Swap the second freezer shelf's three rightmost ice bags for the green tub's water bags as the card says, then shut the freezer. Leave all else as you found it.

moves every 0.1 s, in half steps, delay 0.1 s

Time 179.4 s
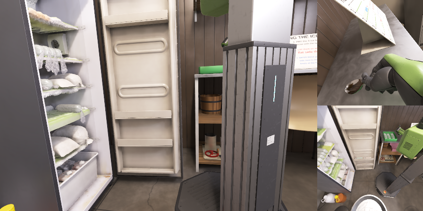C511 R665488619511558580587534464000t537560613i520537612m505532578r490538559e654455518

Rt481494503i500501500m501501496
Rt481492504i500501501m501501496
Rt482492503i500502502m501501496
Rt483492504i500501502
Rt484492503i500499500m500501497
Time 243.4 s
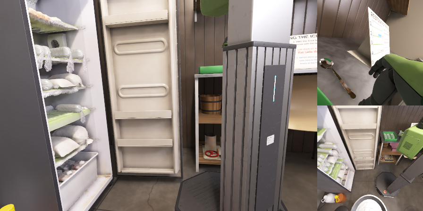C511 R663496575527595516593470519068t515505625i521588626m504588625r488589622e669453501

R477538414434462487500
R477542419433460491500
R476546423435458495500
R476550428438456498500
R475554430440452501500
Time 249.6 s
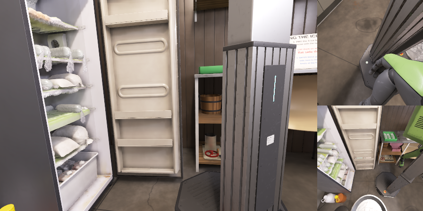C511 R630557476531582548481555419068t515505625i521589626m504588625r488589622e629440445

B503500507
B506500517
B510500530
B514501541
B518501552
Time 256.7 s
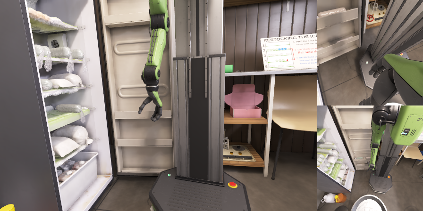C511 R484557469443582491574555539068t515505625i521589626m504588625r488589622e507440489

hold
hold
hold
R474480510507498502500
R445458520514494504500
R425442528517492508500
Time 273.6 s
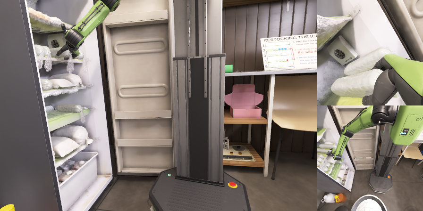C511 R362469511409534525527500596044t511517624i519577625m503575626r489553620e443404500

R528504488r500495497
R532502487r500494498
R532502487r499494498
R526502488
R520500490501500498500r500495499
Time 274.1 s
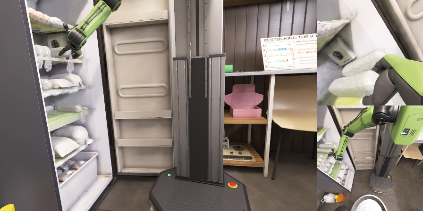C511 R368469509409534526528500596044t511517624i519577625m503575626r488550619e444404502

R514500492r500500501
R507498496502500499500i501500500r500504502
R504496499m501501500r500505501
R500494500i502500500
R502494499502498499500m501501499
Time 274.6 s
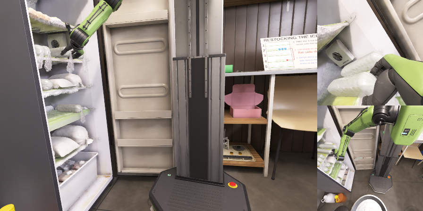C511 R370469508410534526527498596045t511517624i520577625m504576626r488552620e444404502

R502494499
R500494500502500501500r500501501
R500492500r501502501
R502492499502500501500
hold
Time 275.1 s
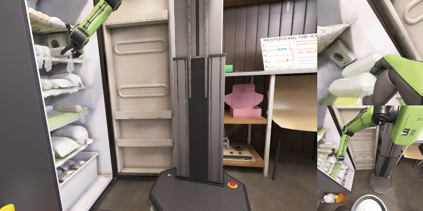C511 R370468508409533526527497596045t511517624i521577625m504576625r488553620e444403503

R501492502r501501500
Rr501500500
Rr501500499
Rr501499499
R500490500
R500488500r500498499
R500486500504500501500
R499486502
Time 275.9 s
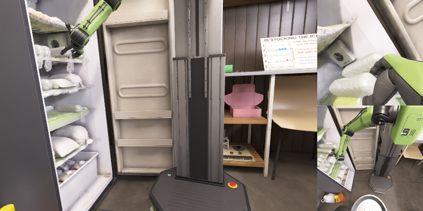C511 R370468508409533526527497596045t511517624i521578625m504576625r487553620e444403503

R499486502
R499484502r502498499
R499484502505500503500r502498500
R499482502
Rr502498500
Rr502499499
hold
Rr502500498
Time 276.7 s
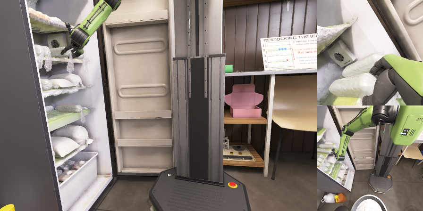C511 R370468508409534526526496596045t511517624i521578625m504576625r488552620e444403503

Rr502500498
R496480501r502500498
R499478502
R499476502r502499499
R499474502507500502500r502498500
Ri499500500r502497501
Rr501496501
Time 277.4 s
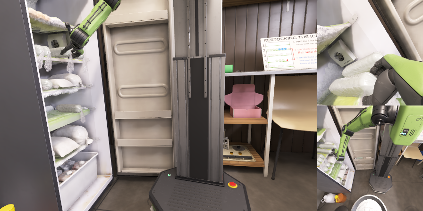C511 R369466508409532527527494596045t511517624i521578625m504576625r489552619e443402503

Rr499498501
Rr498499500
R498502501500500500500i501500500r498502500
Rr497504499
R504500499r497506500
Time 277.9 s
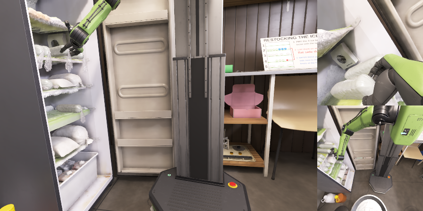C511 R370465508409532527526494596045t511517624i521578625m504576625r487552621e443402503

Rr498507499
R501502498498500501500r502503499
R499504498r503498499
R500504500i499498500r504492499
R500502500500500500500i499497500r503493500
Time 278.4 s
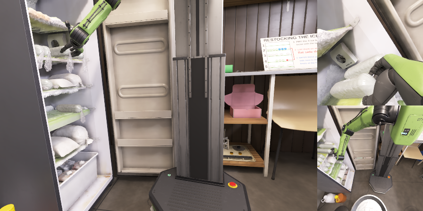C511 R370466508409532527526495596045t511517624i521578625m504576625r487556620e443402503

R502502499i499499500r502493500
R502502499500500500500r501494500
R502502499498500501500i501501500r499496500
R499502498r498500500
R499502498r497506500
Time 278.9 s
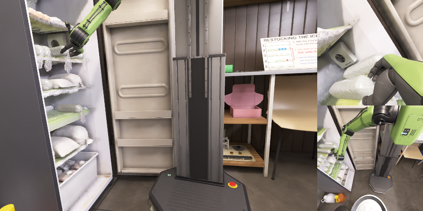C511 R370467508409532526527496596045t511517624i521577625m504576625r489547620e443403503

R502502499r497506500
R502504499500500500500r498507500
Rr499506499
R501504498498500501500r502503499
Rr503499499
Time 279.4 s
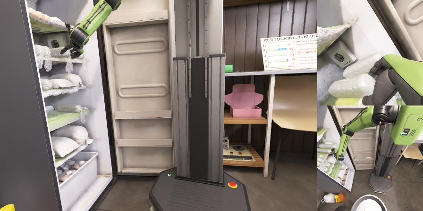C511 R370467508409533526527497596045t511517624i521578625m504576625r486557620e444403503

R500504500i499500500r503493500
R500504500499500498500r503493500
Ri499499500r502493500
R499502498498500501500r501493500
R500502500i500499500r499494499
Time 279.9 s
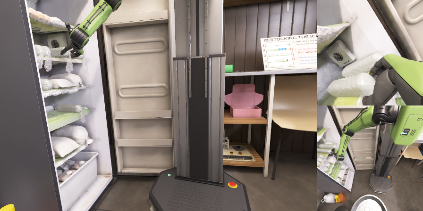C511 R370468508409534526527498596045t511517624i520578625m504576625r490552620e444404503

R500504500i501499500r498497499
Rr498502499
R499504498i502498499r499505500
R502504499500500500500
Ri500498499r500503501
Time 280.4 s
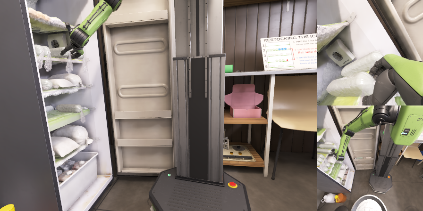C511 R370469508410534526527499596045t511517624i522578625m504576625r488550619e444404502

R500500500500500500500i498498500
Ri497499501
R499500498i497498501
Rt504496500i501504500m500504500r499516502
R500500500t504488500i502513499m500512500r500537501
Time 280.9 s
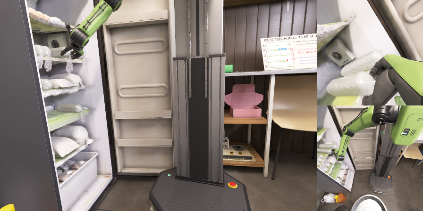C511 R370469508410534526527499596045t512517624i519577626m504577625r488555621e444404502

R501500502500498500500i502515499
Ri501509500m500508500
R502498501498498501500i500501500
R501498502498498501500r500502500
R501500502500496500500
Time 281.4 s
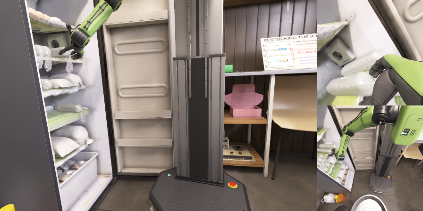C511 R370469509409534524526500597068t515505624i521589625m504588625r488589621e444403503

R495500504
R490498507
R485498506
R483498507
R479498508
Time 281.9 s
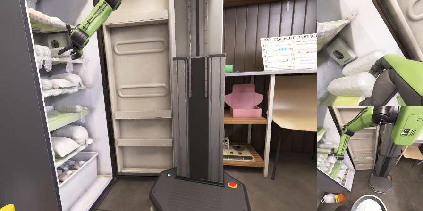C511 R367469510409534523524499597068t515505624i521589625m504588625r488589621e443403503

R478498509
R477500507498500501500
R477500507
R476500509498500501500
R478500509
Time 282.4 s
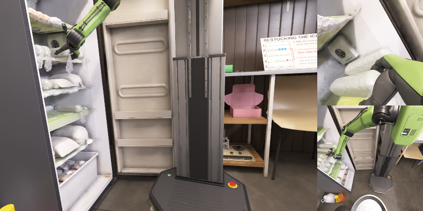C511 R360469513409534523525501597068t515505624i521589625m504588625r488589621e442404500

R487500504
R496500499500500500500
hold
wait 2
R501498502t500506500i500494500m500496500r500495500
R500496500t500507500i500493500m500495500
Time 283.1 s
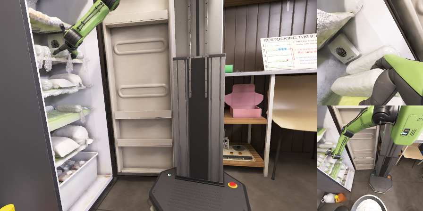C511 R359469513409535523525501597064t515507624i521586625m504587625r488587621e442404500

Rm500495500r500495500
R500496500t500505500i500494500m500495500r500495500
R500496500502500499500t500505500i500495500m500495500r500495500
R502496499i500495500m500495500r500495500
R502496499t500504500i500496500m500495500r500495500
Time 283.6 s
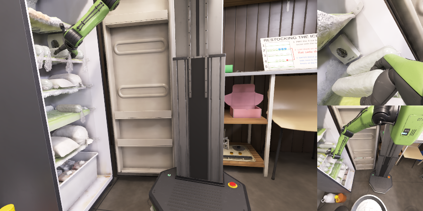C511 R359468513409534523525500597048t515515624i521578625m504579625r488580621e442404500

R500496500t500503500i500495500m500495500r500495500
R500494500500500500500t500504500m500495500r500495500
R500494500502500499500t500504500i500501500m500495500r500495500
Rm500495500r500495500
R501496498t500500501i500500501m499500500r500495500
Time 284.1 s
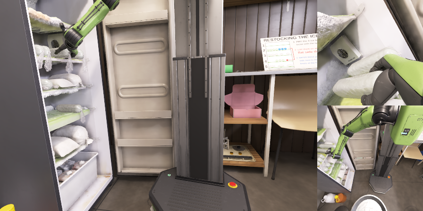C511 R359467513409534523524499597042t515518624i521577625m504573626r488573621e442403500

R501496498t501505499i500496500m500499499
R500494500501498502500t501511498i500493499m500497498
R500494500t501514497i500492498m501495498r500498500
R502494499502500501500
R501492498t502514498i500492499m501495500r500497499
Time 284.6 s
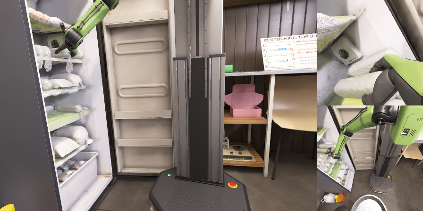C511 R359467513409533523524498597039t514520624i521575625m504574625r487570622e441403500

R501488498504500501500
R502486499t503514498
R502488499
R501490498502500501500
Rt506515497i500494499m500495498
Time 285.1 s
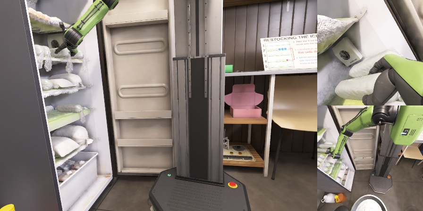C511 R359465513409533524524496597039t512519624i521574625m504574626r487570621e441402500

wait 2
R503496497t503507499i500497499m500497499r500499500
R503498497500500500500t499500500i500499500m501500500r500499500
R503502497498500501500t499498500i500501500m500501500r500501500
R505506496t499497500i500503500m501503500r500503500
R507510496498500499500t500496500i500504500m500504500r500504500
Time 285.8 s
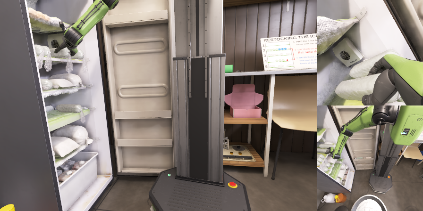C511 R359465513409533524524497597043t512517624i521575625m504576626r487572622e441402500

R510512497498500499500t501494500i500507500m500507500r500510500
R510512497496500499500m500505500
R512512499t502497500i500503500
R515512496498500499500r501502500
R517512495498500499500
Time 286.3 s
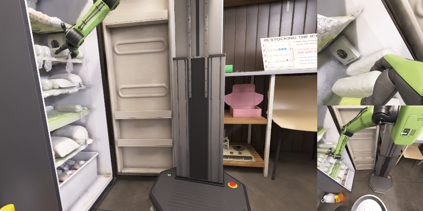C511 R362468512409534523524499597055t514512624i521582625m504582626r487582622e442403501

R517510493t501500500
R515510494498500499500
R509508495498500501500
hold
R502500499
